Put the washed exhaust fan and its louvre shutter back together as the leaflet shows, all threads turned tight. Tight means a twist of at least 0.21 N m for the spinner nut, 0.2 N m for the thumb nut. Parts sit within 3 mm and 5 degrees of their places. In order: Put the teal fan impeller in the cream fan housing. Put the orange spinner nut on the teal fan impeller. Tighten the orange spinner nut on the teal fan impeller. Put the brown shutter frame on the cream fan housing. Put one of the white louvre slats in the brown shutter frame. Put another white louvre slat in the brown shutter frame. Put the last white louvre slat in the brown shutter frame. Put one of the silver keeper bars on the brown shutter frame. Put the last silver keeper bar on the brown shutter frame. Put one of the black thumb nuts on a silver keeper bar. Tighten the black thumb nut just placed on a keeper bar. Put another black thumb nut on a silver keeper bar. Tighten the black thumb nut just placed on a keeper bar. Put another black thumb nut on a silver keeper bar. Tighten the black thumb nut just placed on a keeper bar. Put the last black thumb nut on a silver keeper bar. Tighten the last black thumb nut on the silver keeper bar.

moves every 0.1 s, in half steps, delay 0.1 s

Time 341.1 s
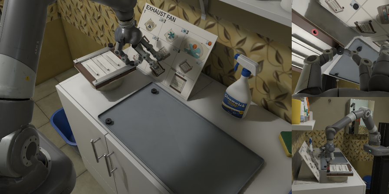C545 R481669479507600498595493470019t500478675i530618663m500520678r470617663e431555404

R499502498500504500500i500492506r500492506
R500502500500514500500i500492505r500492505
R500502500500526500500i500492505r500492505
R500502500500532500500i500492505r500492505
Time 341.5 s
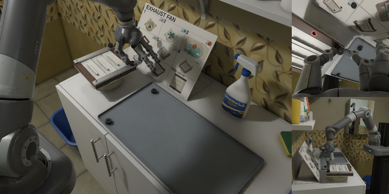C545 R481669479506600497591493460018t500478675i530608670m500520677r470608669e431556405

R500500500500534500500i500492505r500492505
R500500500500534500500i500492504r500492505
R500500500500532500500
R500500500500520500500
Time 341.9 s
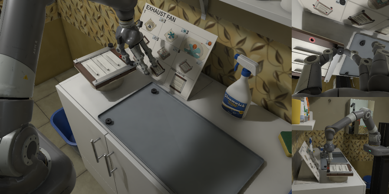C545 R481669479505600496579493439018t500478675i530598675m500520678r470599675e429557407

Ri500496501r500499500
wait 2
Rt500511496i500501500m500481493
Rt500499500i500502499m500499500
Rt500498500m500501500
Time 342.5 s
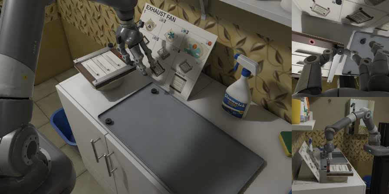C545 R481669479505600496578493437019t500478675i530595676m500520678r470598675e429557407

R500502500t500497500m500502500
Rt500497500i500501500m500503500
R500500500500502500500t500495500i500509496m500506500r500507496
R500500500t500495500i500518490r500515491
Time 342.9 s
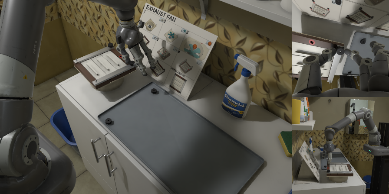C545 R481669479505600496577493436026t500474675i530597675m500524678r470598675e429557407

Ri500520488r500516490
Ri500517488r500516489
Ri500512491r500513490
Rt500500501i500507494r500510492
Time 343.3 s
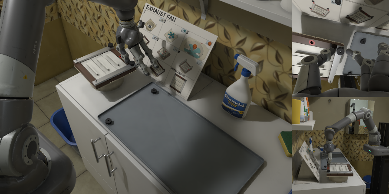C545 R481669479505600496577493436035t500470675i530618662m500528678r470616664e429557407

Ri500505496
hold
hold
Rr500501499
R500484500
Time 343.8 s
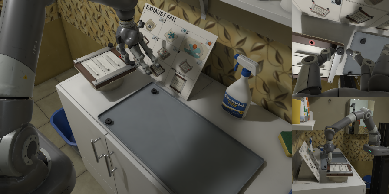C545 R481669479505600496577493436035t500470676i530625657m500528678r470624658e429557407

R500458500
R511440491t500499500
R528438477500498500500
R547468462500496500500
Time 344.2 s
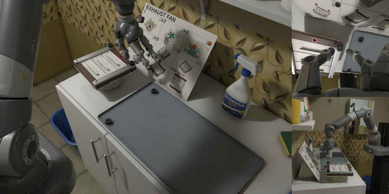C545 R482660477506600496577493436035t500470676i530625657m500528678r470624657e429553403

R561518451500496500500
R565556447498496501500
R567566449500496500500
R559564452500496500500
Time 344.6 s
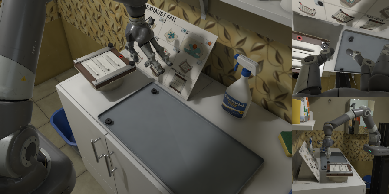C545 R496665467505600496579493439036t500469676i530625657m500528678r470624657e436553401

R548562458500496500500
R534556472
R519548485
R508530494502500499500
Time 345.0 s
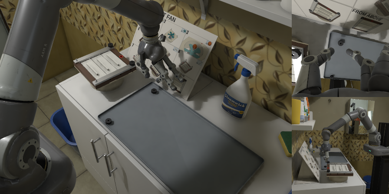C545 R505678459505600496580494441036t500469676i530625657m500528678r470624657e443557403

hold
hold
hold
hold
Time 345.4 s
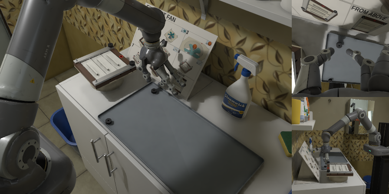C545 R506681459505600496580494441036t500469676i530625657m500528678r470624657e443558404

R500522500
R499542498
R500548500
R500540500501498502500
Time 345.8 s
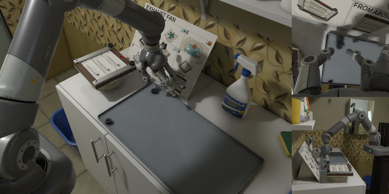C545 R506686459505600496580493441036t500469676i530625657m500528678r470624657e444561406

R500530500
R500520497500500500500
R500512500
R500506500
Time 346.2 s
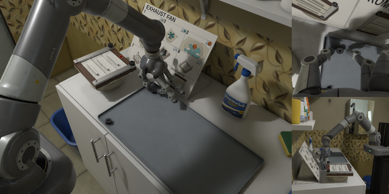C545 R506692459505600496581494441036t500469676i530625657m500528678r470624657e446563407

R502506499
Rt500499500
hold
Rt500508500m500495500
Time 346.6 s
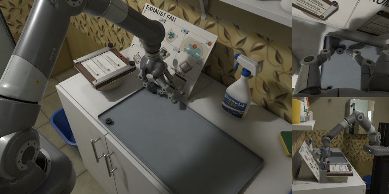C545 R506693459504600497581495441035t500470676i530625657m500528678r470624657e446563407

Rt500510500
Rm500495500
Rt500506500m500494500
Rt500506500m500494500
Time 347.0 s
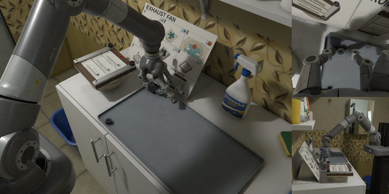C545 R505693459504600497581495441025t500475676i530625657m500523678r470624657e446563407

Rt500503499m500497499
Rt500506498i500498502m500494498r500496503
Rt500508497i500493506m500492496r500493506
R503502497i500491508m500493497r500492506
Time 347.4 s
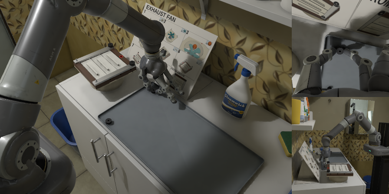C545 R505693459504600497581495441021t500475676i530623659m500520678r470621659e446563407

R503494497i500491507m500493498r500492506
R502486499i500492506r500492506
R500480500i500492505m500492498r500492505
R500476500r500492505
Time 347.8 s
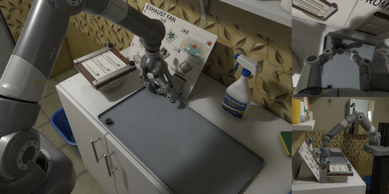C545 R506690459505600497581494441021t500477676i530608670m500521678r470612666e445562406

R500470500m500491497r500492505
R500466500i500503498r500493504
R500468500r500493504
R499478498r500493504
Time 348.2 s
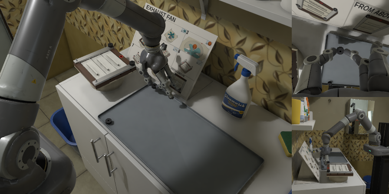C545 R506683459505600497581494441020t500477676i530604673m500521678r470603672e444559404

R500490500
Rr500494503
hold
hold
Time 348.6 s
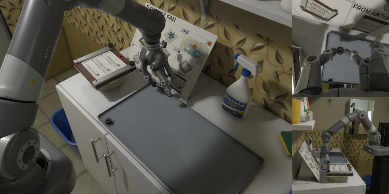C545 R506682459505600496581494441020t500477676i530604673m500521678r470597675e443558404

R477484498506492498500
R452466498512482498500
R430452500516474495500
R423448500518470493500
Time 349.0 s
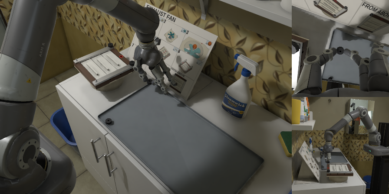C545 R497676459507600505587496451020t500477676i530604673m500521678r470596675e438549396

R419448501516468495500
R417450503515466493500
R418452504512466493500
R418454507512466493500
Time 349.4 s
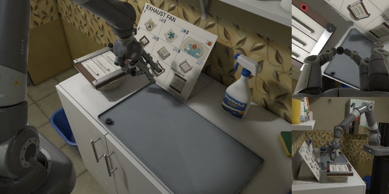C545 R481666460509598518596496471020t500477676i530604673m500521678r470596675e431539385

R418458510509464492500
R419462511507464492500
R420466516505464493500
R420470519502464493500
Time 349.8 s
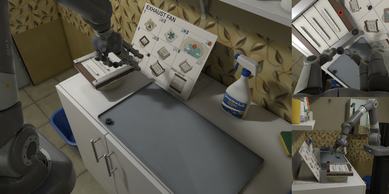C545 R463657462510596527600491498020t500477676i530604673m500521678r470596675e424531373

R424474520501464494500
R426478524498464494500
R429484527495464494500
R431488530493464495500
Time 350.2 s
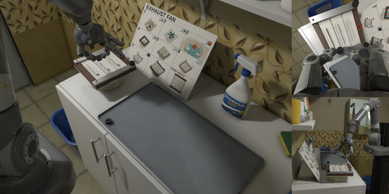C545 R446651467507595529596485526020t500477676i530604673m500521678r470596675e421529368

R434492530491464495500
R440496533491464495500
R442500537488464494500
R446504538485466494500
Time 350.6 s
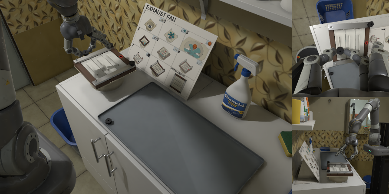C545 R430650475504597523582484555020t500477676i530605673m500521678r470596675e418532375

R450510540485468494500
R455514539483468495500
R461520537483472495500
R467526532485476497500
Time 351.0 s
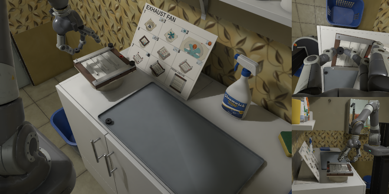C545 R421652482504599512568488573020t500477676i530605673m500521678r470596675e416537384

R476532522489482499500
R487532513496490501500
R497520505500496500500
hold
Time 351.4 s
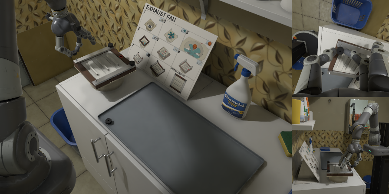C545 R416659487504600506558493581020t500477676i530605673m500521678r470596675e415545395

hold
hold
hold
R500518503
R501534504
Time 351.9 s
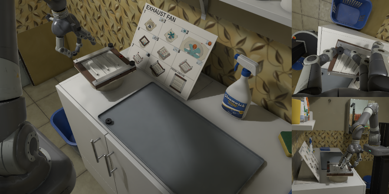C545 R416659487504600506559493581020t500477676i530605673m500521678r470596675e415545396

R503532503
R501520502
R500512500
R500510500
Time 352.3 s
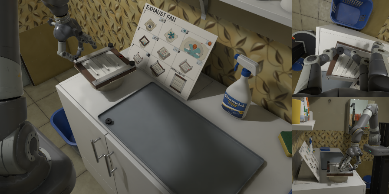C545 R417666487504600506559493581020t500477676i530605673m500521678r470596675e415547398

R500510500
R502508499
hold
R500502500
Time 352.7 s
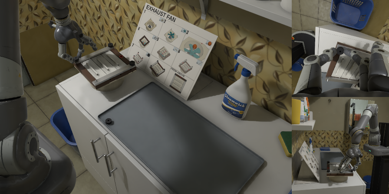C545 R417667487504600506559493581020t500477676i530605673m500521678r470596675e415547398

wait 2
Rt500503499i500502499m500495498
Rt500499500i500501500m500499500
Rt500498500m500501500
Rt500497500m500503500
Rt500496500m500504500
Ri500502499m500504500r500502499
Ri500508495r500511495
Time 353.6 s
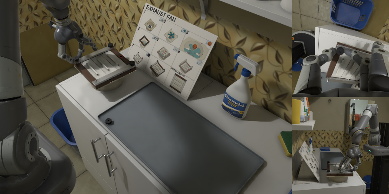C545 R417668487504600506559493581027t500474676i530604673m500524678r470596675e415548398

Rr500520489
Rt500499500i500513490r500520488
Ri500509493r500516489
Rr500511491
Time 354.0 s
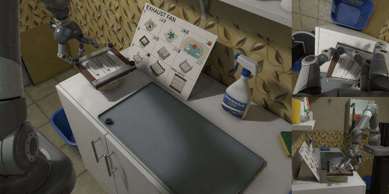C545 R417668487504600506559493581031t500472676i530610669m500526678r470612667e415547398

Ri500513489r500507494
Ri500512490r500504496
Rt500498500m500502500
R500498500i500505496r500502499
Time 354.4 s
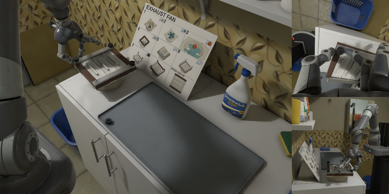C545 R417668487504600506559493581031t500472676i530621660m500526678r470623658e415547398

R500494500498498501500i500502498
R501492502496498501500
R501492502494494502500
R501492502495484504500
